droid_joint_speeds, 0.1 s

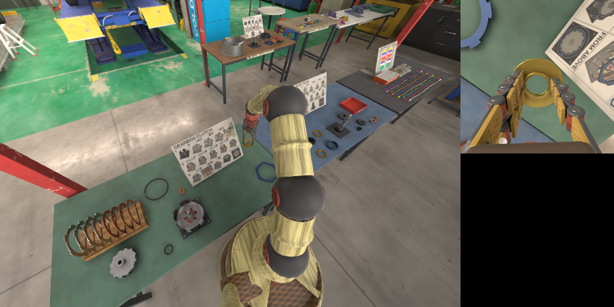R joints 12 27 28 77 0 46 -162, 668 -131 141, 1 0 -100, 50 87 0, 37. Torso joints 309. Base. Camera 51 169 931, 56 -16 -81, -27 -96 0

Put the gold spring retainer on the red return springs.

[-0.18, -0.58, 0.24, 0.66, 0.00, -0.31, 0.18, 0.79, 0.000, 0.000, 0.000, 0.00]
